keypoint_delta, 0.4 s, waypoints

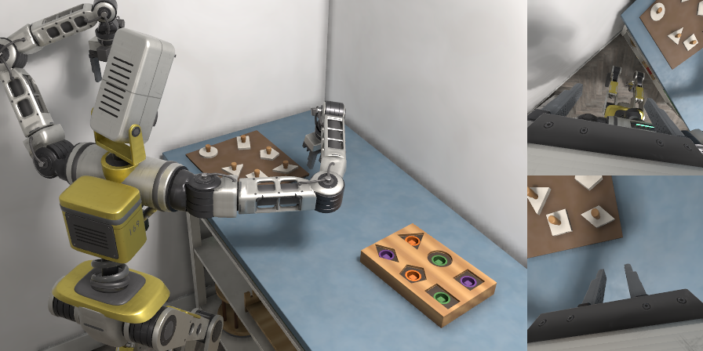R 143 1111 1637, -17 96 24, 84 1 55, 34. L -421 837 1648, 0 100 0, 92 0 -39, 110. Base. Camera 1214, -1 58 82, 100 1 0

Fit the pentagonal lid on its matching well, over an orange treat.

R417498625515506452482506484 L500500500 B500500500
